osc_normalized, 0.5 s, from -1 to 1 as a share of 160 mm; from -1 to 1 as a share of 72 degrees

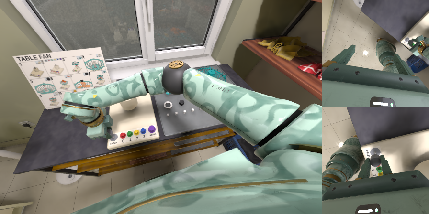R 392 142 100, 0 1 -100, 100 -10 0, 29. L 305 417 386, 0 0 -100, 28 -96 0, 110. Base. Head -18 55. Camera 145 -22 558, 55 -18 -82, -32 -95 0

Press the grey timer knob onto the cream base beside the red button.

[0.000, -0.002, -0.094, 0.000, 0.000, 0.000, 1.00, 0.000, 0.000, 0.000, 0.000, 0.000, 0.000, -1.00, 0.000, 0.000, 0.000, 0.000, 0.000]
